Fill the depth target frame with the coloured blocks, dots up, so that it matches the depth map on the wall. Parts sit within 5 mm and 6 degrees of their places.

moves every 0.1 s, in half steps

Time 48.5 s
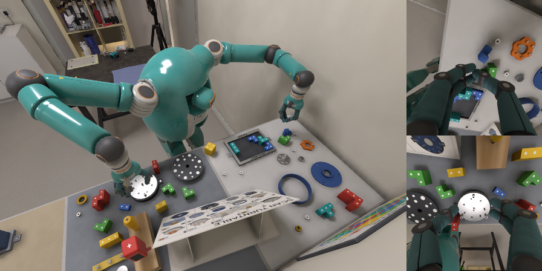C550 R432657322502600501407502462056t500463645i512536646m488536646e373572360 L603665415501600500565499424000t500505645i512495646m488496646e590617489

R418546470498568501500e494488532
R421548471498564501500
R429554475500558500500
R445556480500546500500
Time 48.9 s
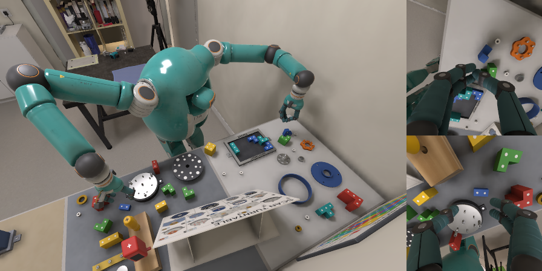C550 R416669316502600500400502507056t500463645i512536646m488536646e372570364 L603665415501600500565499424000t500505645i512495646m488496646e590617489

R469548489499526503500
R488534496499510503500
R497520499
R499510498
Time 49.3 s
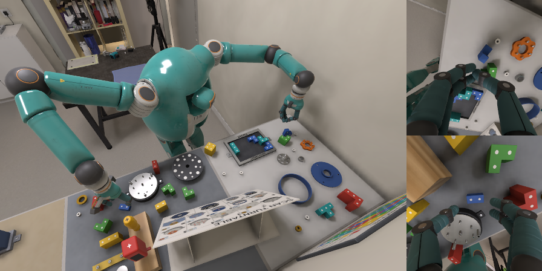C550 R413675314501600500401501515056t500463645i512536646m488536646e374570360 L603665415501600500565499424000t500505645i512495646m488496646e590617489

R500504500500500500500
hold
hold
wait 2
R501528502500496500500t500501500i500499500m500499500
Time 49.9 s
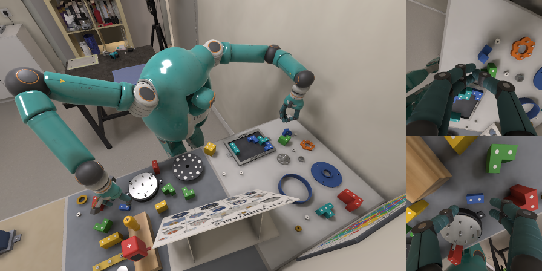C550 R413676314501600499401501515056t500463645i512536646m488536646e374570360 L603665415501600500565499424000t500505645i512495646m488496646e590617489

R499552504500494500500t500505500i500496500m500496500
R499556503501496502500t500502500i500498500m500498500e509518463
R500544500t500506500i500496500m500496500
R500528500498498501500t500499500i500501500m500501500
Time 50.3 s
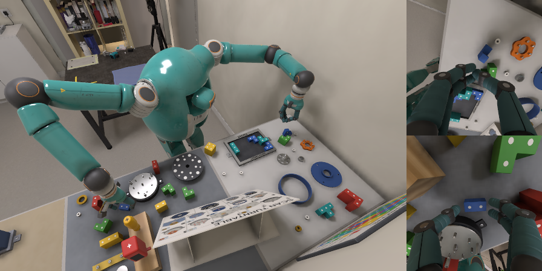C550 R413687315501600500401501513050t500467645i512533646m488533646e376574353 L603665415501600500565499424000t500505645i512495646m488496646e590617489

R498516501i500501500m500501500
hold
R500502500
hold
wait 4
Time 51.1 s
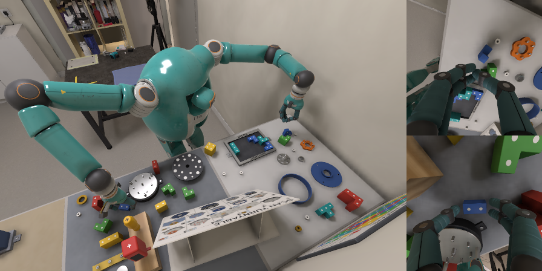C550 R413688315501600499401501512053t500465645i512534646m488534646e376574351 L603665415501600500565499424000t500505645i512495646m488496646e590617489

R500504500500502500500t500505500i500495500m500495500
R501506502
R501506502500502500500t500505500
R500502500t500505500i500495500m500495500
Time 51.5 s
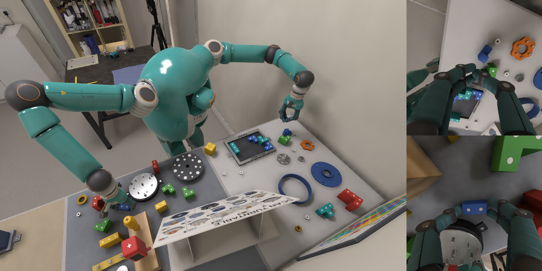C550 R413689315501600499401501513044t500469645i512530646m488530646e377574351 L603665415501600500565499424000t500505645i512495646m488496646e590617489

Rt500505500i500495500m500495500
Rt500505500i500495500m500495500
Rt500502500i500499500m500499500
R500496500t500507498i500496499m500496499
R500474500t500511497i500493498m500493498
